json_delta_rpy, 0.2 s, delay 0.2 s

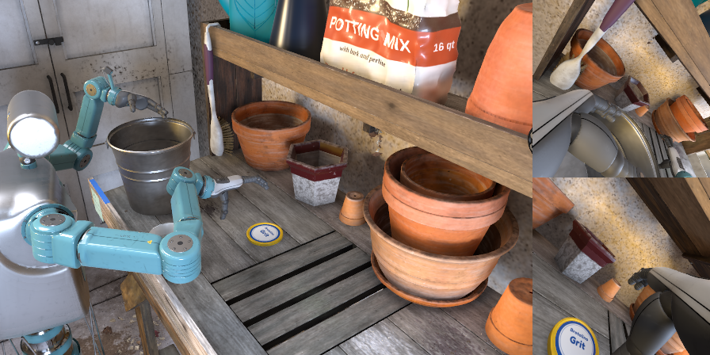R 613 -211 131, 48 -12 -87, 86 -16 49, 96, tips 15 -31 112, 21 123 112, 4 125 112. L 493 194 318, 3 -99 -14, -93 -8 36, 96, tips 15 12 123, 21 -106 124, 4 -106 125. Camera -5 -1281 915, 47 73 -49, 84 -55 -1

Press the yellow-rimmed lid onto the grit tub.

{"right": {"position": {"x": 17.5, "y": -5.7, "z": -28.9}, "rotation": {"roll": 0.2, "pitch": 7.5, "yaw": 1.9}, "thumb": {"thumb_x": 0.5, "thumb_y": -0.6, "thumb_z": 0.0}, "index": {"index_x": 0.0, "index_y": -0.6, "index_z": 0.9}, "middle": {"middle_x": 1.0, "middle_y": 0.2, "middle_z": -0.2}}}
